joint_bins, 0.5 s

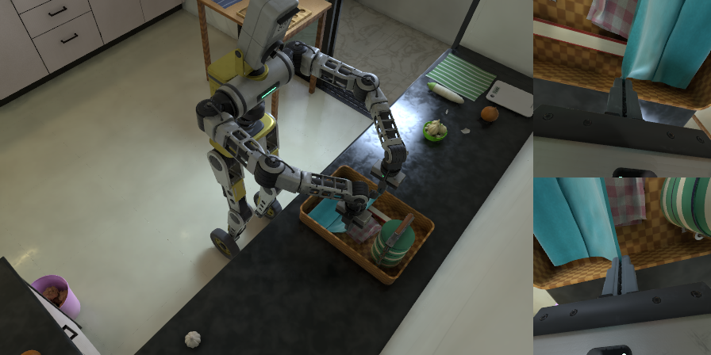R joints 89 9 -103 47 96 -78 -53, 592 -91 117, 4 0 -100, 100 1 4, 2. L joints 88 15 -101 52 95 -79 -52, 587 124 116, 2 0 -100, -100 -2 -2, 2. Torso joints 482. Base. Camera 836 -819 1386, -38 44 -81, 73 68 2

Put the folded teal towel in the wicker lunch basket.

136 158 121 201 128 131 169 0 136 160 119 204 124 135 172 0 131 128 128 128
